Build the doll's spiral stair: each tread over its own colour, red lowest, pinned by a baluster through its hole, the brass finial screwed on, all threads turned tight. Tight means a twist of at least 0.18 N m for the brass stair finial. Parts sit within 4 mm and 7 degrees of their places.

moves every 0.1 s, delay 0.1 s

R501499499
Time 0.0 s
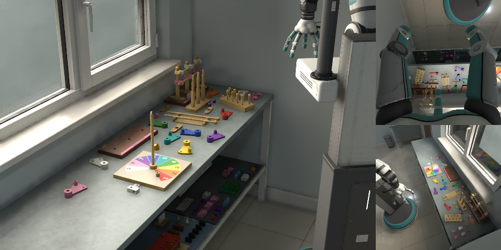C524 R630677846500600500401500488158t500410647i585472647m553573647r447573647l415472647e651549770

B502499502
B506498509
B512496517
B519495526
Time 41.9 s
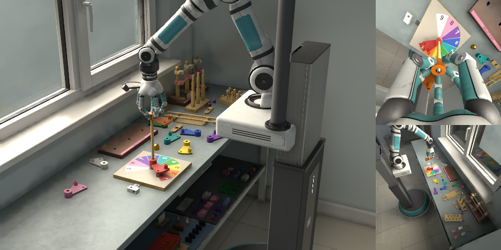C524 R461717757503600499568499573029t500480646i525492647m513517647r484521647l476492647e536588742

R500510501495500491500
R500511501494500487500
R500512501493500485500
R500513501493500485500
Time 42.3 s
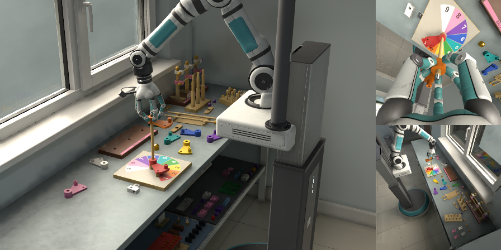C524 R461722757521597491568493573029t500481646i525492647m512517647r484521647l476492647e524594746

R500514501492500484500
R499514501492500484500
R499514502492500484500
R500516501493500485500
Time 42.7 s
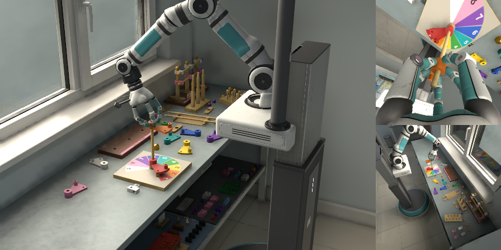C524 R461728757543588480565485575029t500481646i525492647m512517647r484521647l476492647e510607751

R501525501496500491500
R502534500498500497500
R502538500
R502539500
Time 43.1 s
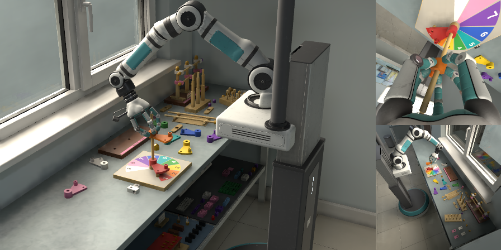C524 R460741757551583476564483575029t500481646i525492647m512517647r484522647l476492647e501618754

R502540500
R502539500
R502534500
R502527500
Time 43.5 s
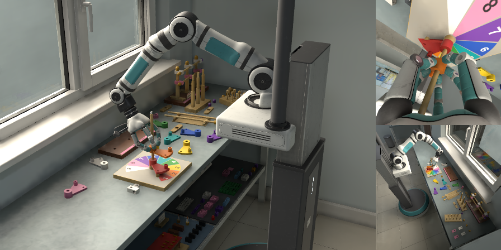C524 R460757757551583476564483575029t500481646i525492647m512517647r484522647l475492647e495629755

R503519500
R502511500
R502505500
hold
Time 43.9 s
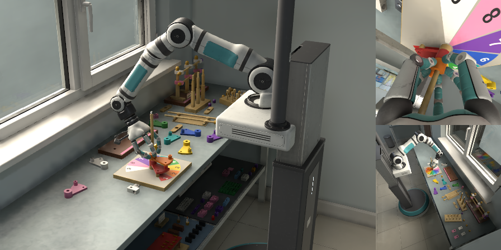C524 R460763757550583476564483575029t500481646i525492647m512517646r484522647l475492647e493633756

hold
Rt500503499i501500500m498496498r499501500l499500500
Rt500501500i499500500m500499500r501500500l501500500
Rt500499500i501500500m500501500r500501500l499500500
Rm500501500r499501500
Rt500499500i502499500m500501500l498499500
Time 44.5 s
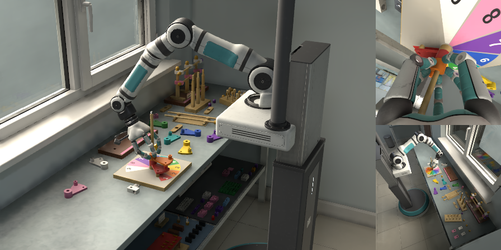C524 R460763757550583476564483575031t500479646i525492647m513519647r484522647l475492647e493633756

Rt500499500i502499500m501501500r499501500l498499500
R501499500t500494500i505498500m503504500r497504500l495498500
R501498500t500488500i508498500m507508499r496506500l493498500
R501491500t500486500i510497500m508509500r495508500l491497500
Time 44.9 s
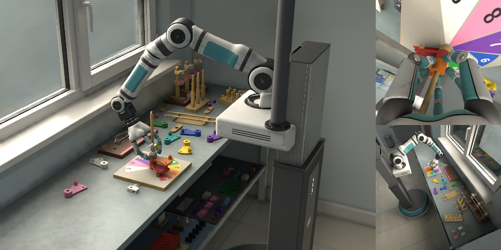C524 R461763757550583476564483575041t500473646i530490647m515522647r481526647l470490647e493633756

R499483501t500490500i508498500m507508500r496506499l492498500
R493478505l495499500
R486476508t500498500i501500500r499501500l499500500
R480477510i499500500r500499500
